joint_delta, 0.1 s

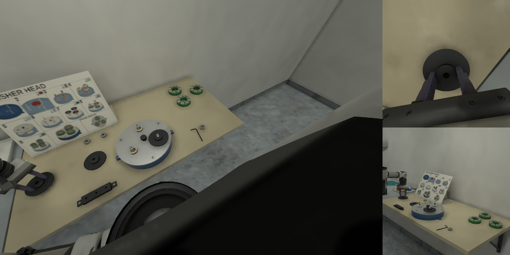R joints -79 90 97 63 87 83 153, 677 479 28, 0 0 -100, -69 73 0, 42. Torso joints 618. Base. Camera 237 -35 602, 54 -29 -79, -47 -88 0

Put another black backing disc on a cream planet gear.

R477534482567482525458490 B500500500
